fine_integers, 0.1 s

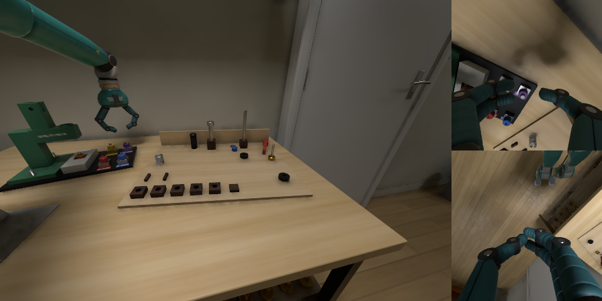R 332 -272 336, 0 1 -100, 0 100 1, 0, tips 0 -7 145, 12 3 146, -12 3 146. L 387 718 82, -4 -1 -100, 99 -9 -4, 35, tips 0 27 131, 12 -26 132, -12 -26 132. Base. Head 37 26. Camera 181 55 267, 72 54 -44, 60 -80 0
33180,-27197,33615,-46,31408,91,0,0,-718,14487,1152,299,14622,-1152,299,14622,38697,71753,8214,-23036,-21006,525,3543,0,2671,13057,1152,-2567,13216,-1152,-2597,13237,0,0,0,6444,4544

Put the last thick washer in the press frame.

33194,-27212,33622,-43,31409,95,0,0,-616,14451,1151,156,14572,-1152,156,14572,40035,67779,9915,-23069,-20674,762,7468,0,5271,14557,1151,-4767,14516,-1152,-4797,14537,-21,14,-1,6440,4540
